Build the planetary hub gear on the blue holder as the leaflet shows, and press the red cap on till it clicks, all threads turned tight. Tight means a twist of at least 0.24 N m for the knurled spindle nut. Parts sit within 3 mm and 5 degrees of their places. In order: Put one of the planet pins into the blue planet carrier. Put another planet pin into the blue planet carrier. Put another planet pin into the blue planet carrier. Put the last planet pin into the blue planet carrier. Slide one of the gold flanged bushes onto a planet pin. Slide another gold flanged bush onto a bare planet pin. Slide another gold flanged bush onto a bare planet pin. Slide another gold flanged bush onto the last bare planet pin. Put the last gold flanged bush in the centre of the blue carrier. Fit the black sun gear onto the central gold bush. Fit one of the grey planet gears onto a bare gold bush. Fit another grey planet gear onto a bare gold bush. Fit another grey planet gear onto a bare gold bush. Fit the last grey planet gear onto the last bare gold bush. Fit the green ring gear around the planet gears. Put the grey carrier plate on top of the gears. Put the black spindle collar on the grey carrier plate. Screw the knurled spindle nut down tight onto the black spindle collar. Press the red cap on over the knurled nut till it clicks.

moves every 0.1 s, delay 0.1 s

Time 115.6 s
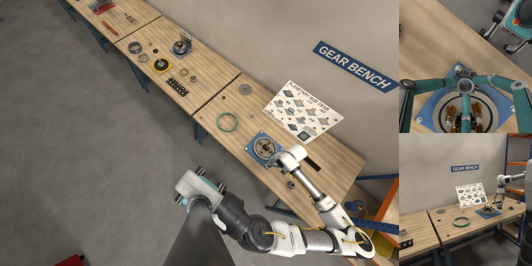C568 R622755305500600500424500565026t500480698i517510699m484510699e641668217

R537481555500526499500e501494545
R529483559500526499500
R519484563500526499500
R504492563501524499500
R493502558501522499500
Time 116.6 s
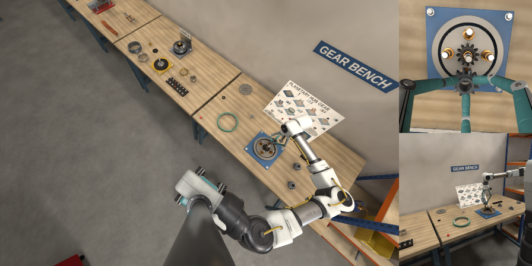C568 R634751342500600500470500595026t500480698i517510699m484510699e638669250

hold
hold
hold
R499498499501500499500
R498499499
R498501499501499499500t500516495m524487490
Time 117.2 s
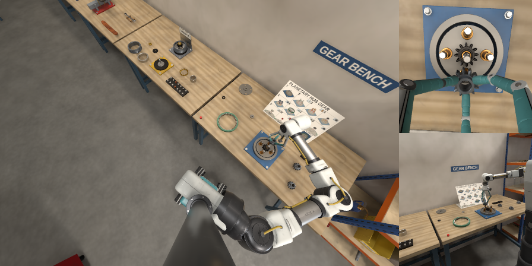C568 R634753342500600500471500596026t500480698i517510699m484510699e638670251

R497503500
R498504500
R498505500
R499505500
R499505500
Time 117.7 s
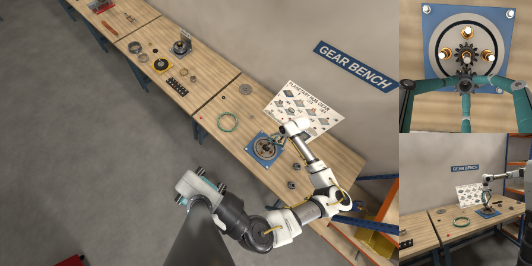C568 R634754342500600500470500596026t500480698i517510699m484511699e638671251

R499505500
R498505499
R498505499
R498505499
R498505500
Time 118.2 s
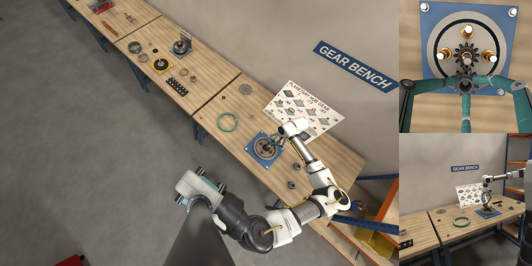C568 R634757342500600500470500596026t500480698i517510699m484511699e637672251

R498505500
R498505500
R499505500
R499505499e500499501
R499505500e499501502
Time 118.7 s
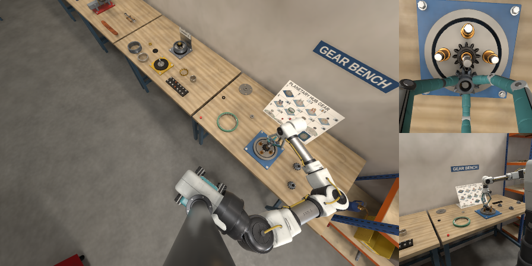C568 R634760342500600500470500596026t500480698i517510699m484511699e637673251

R499505500e499501501
R498505500
R498505500
R498505500
R498505499
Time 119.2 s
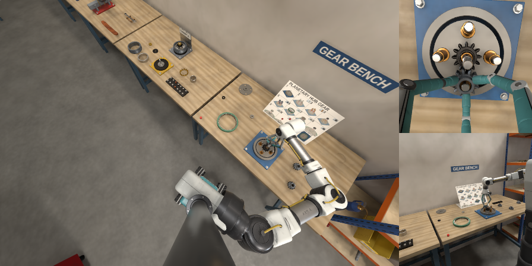C568 R634763342500600500470500596026t500480698i517510699m484511699e637674252

Ri475487490m523486490
R499501499
hold
hold
Rt500512496i482490493m518489493
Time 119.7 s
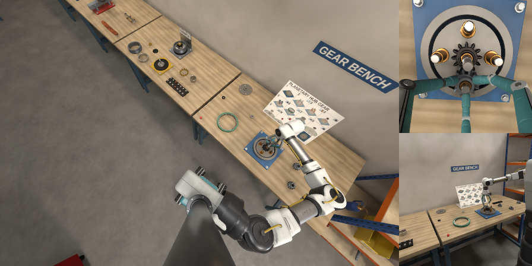C568 R634765343500600501470499596026t500480698i517510699m484510699e637675252

R499498500499500500500t500504499i494497498m506496498
R499492499t500499500i501500500m499500500
R502483497
R513474489500503500500t500499500i501500500m499500500
R525470479500507500500t500498500i500501500m499501500
R537479465500511500500t500494500i505503500m494503500
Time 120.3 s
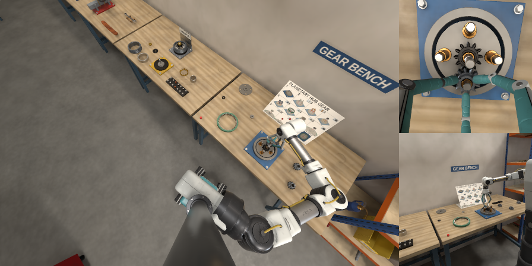C568 R636760341500600500472500596029t500479699i519511699m483511699e638672248

R542492454500514500500i505503500m494503500e511490458
R540503444500515500500t500496500m495502500
R534508437500516500500t500498501
R526510431500517500500
R521510429500517500500i501500501
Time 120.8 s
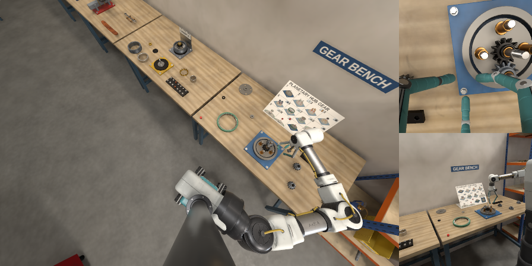C568 R650758324500600500488500599042t500472699i524514699m476514699e641670233

R516509427500517500500
R514510427499517500500i501500500
R512510426499517500500
R510510426499516500500
R510509428500515500500
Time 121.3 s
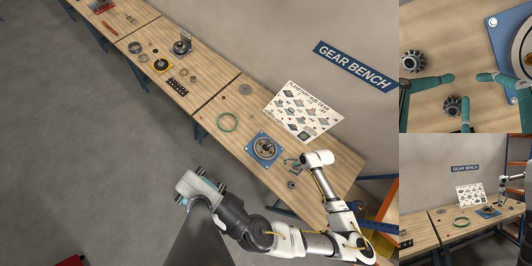C568 R658762296500600500512500599043t500472699i525514699m476514699e640668208

R509508433500513500500
R507506445500511500500
R505504459500508500500
R502502475
hold
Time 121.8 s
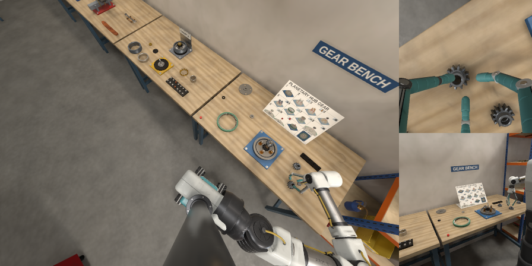C568 R662766271500600500530500595043t500472699i525514699m476514699e634663187

hold
hold
hold
R500506500
R500513500
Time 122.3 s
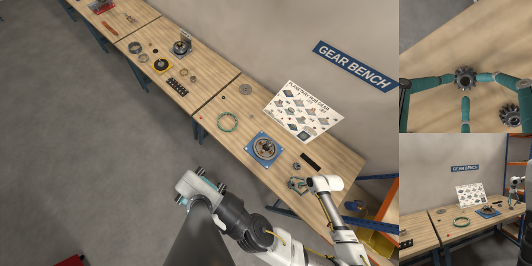C568 R662766269500600500531500595043t500472699i525514699m476514699e634663187

R500519500499500499500
R500519500t500503500i498499500m501499500
R499514500t500505500i496498500m503498500
R499508500500500500500t500505500i496498500
Rt500505500i496498500m503498500
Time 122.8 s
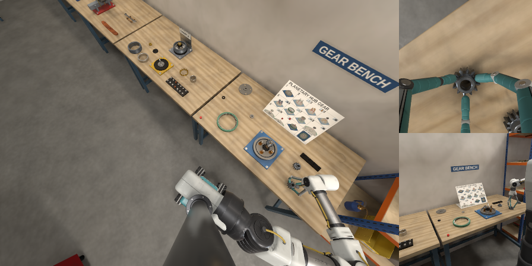C568 R663773269500600499531501595037t500476699i522512699m478513699e634665189

Rt500505500i496498500m503498500
Rt500505500m503498500
R499500500t500499500i496498501m503498501
Rt500499500i500500501m503498501
Rt500505499i496498499m504498499
Rt500514496i487493495m513493495
Rt500520493i477488491m522489491
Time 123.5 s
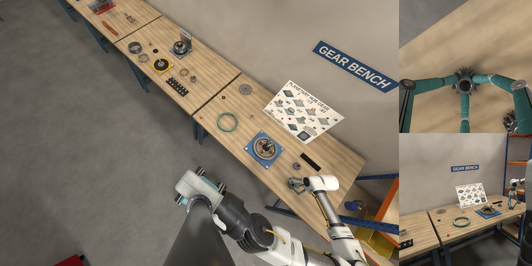C568 R663773269500600500531500595030t500478700i519510700m482510700e635665189

R498499500t500520493i476486490m523487490
R498491501
R497481503
R492466512501501500500m522486491e501489499
R484456523501502500500
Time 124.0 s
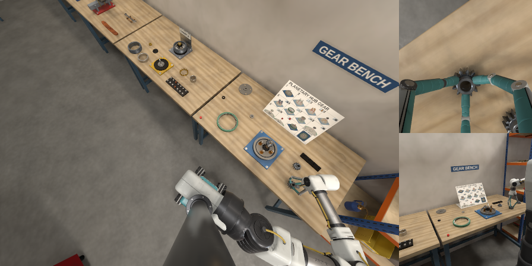C568 R662771269500600500531500595026t500481699i517510699m483510699e634665188

R475454538500503500500
R468459549500503500500
R464466556499504500500
R462471559500504500500
R460474561500505500500
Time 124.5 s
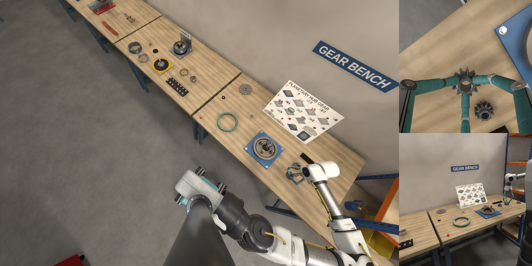C568 R652756286500600500535500594026t500481699i517510699m483510699e637663195

R460475562500505500500
R460476562500505500500
R460476562500505500500e506503559
R460476562500505500500e504500559
R459477561500504500500e501499561
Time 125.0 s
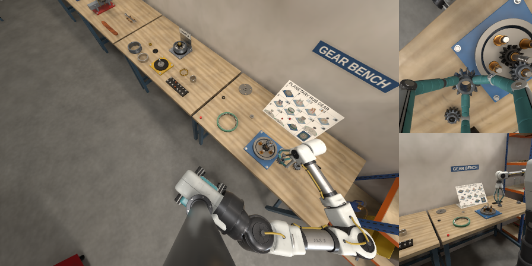C568 R637747310500600500541500591026t500481699i517510699m483510699e641667216

R460477561501504500500e498498561
R460477561501504500500
R460480562501504500500
R461488559501504500500
R470511544
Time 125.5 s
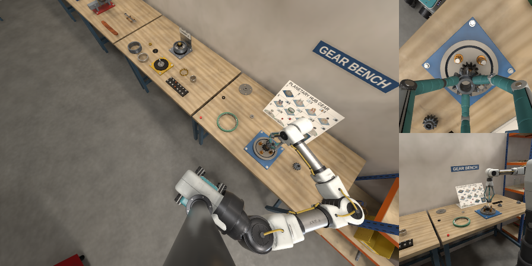C568 R622739334500600500546500589026t500481699i517510699m483510699e640666242

R482533526
R492541510
R497536502
R498522500m523487491
hold
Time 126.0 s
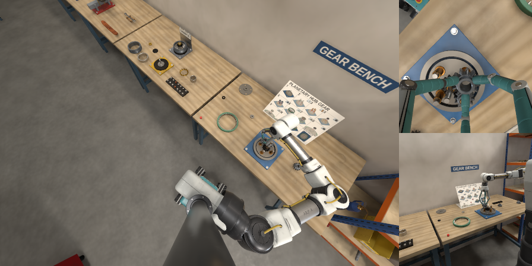C568 R617751342500600500548500588026t500481699i517510699m483510699e637672253

R498503500500500499500
hold
hold
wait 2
R499499499500502500500
R499501498500503500500e501498499
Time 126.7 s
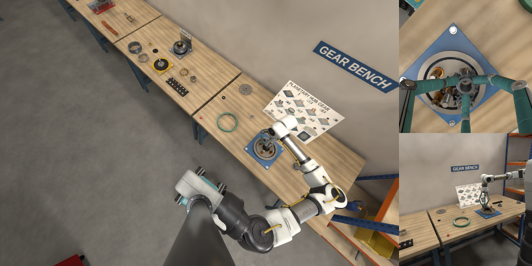C568 R617753343500600500548500588026t500481699i517510699m483510699e636673253

R499503498
R499504499
R498505500500501500500
R498505500
R498505500
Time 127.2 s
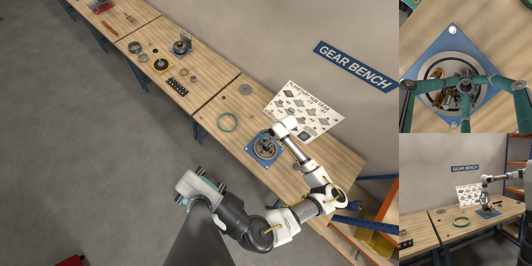C568 R617754342500600500550500587026t500481699i517510699m483510699e636673253

R498505499
R499505499
R499505499
R499505500
R498506500
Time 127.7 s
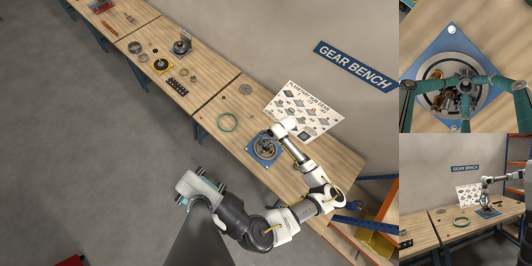C568 R617757342500600500550500586026t500481699i517510699m483510699e636675253

R498506500
R498506499i476487490
R499505499
R499505500
R499505500
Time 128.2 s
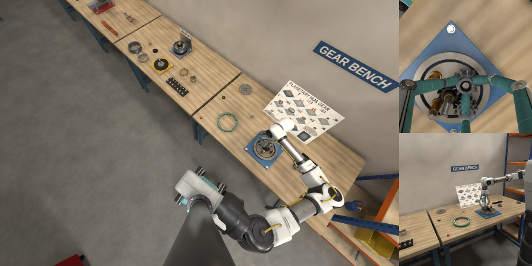C568 R617760342500600500550500586026t500482699i517510699m483510699e636676253

R498505500
R498505499
R498505499
R498505499
R498505500
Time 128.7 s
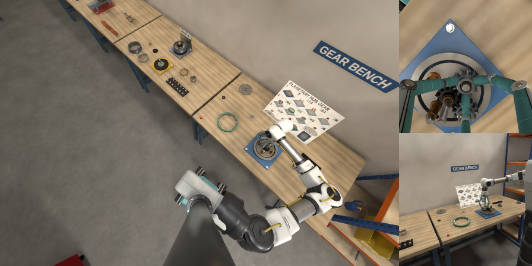C568 R617763342500600500550500586026t500482699i517511699m483510699e635677253

R498503500
hold
hold
Rt500509497i488493496m511493496
R499498500t500499500i500500501m500500501
R499492500i501500500m499500500
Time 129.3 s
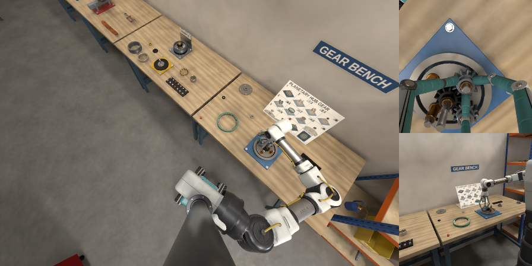C568 R617764342500600500550500586026t500481699i517511699m483510699e635678253

R499483499t500499500i501501500m499501500
R503467496t500498500i501501499m499501499
R508454489t500501500i499500500m501500500e509477488
R520453477500501500500t500494500i505503500m495503500e513474474
R531459466500502500500t500494500m495503500
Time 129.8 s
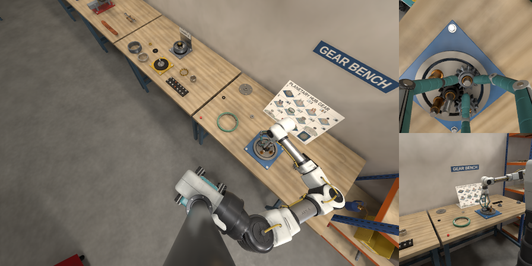C568 R618757341500600500550500586031t500479699i519512699m481511699e637675252

R541474455499503500500t500494500i505502500m495502500
R546487450499504500500
R548497448499504500500
R549503447500504500500
R548507446500504500500e502494446
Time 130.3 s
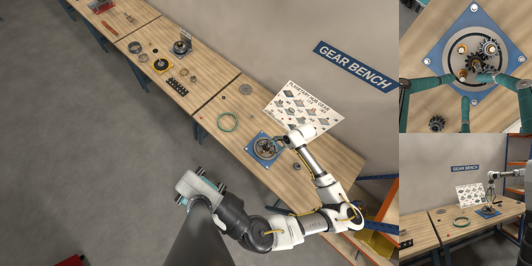C568 R634747325500600500554500584042t500472699i524514699m476514699e642668234

R549508446500504500500e500493449
R549509447500504500500e498493452
R549509447499504500500e497493457
R549509447499504500500
R549509447500504499500
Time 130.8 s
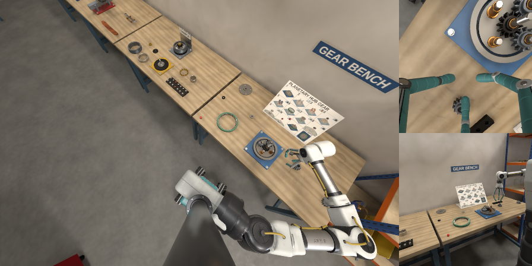C568 R653751305499600500558500581042t500472699i524514699m476514699e641666214

R549508447500504499500
R548508446500504499500
R548508447500504500500
R549509447500505500500
R549509447500505499500
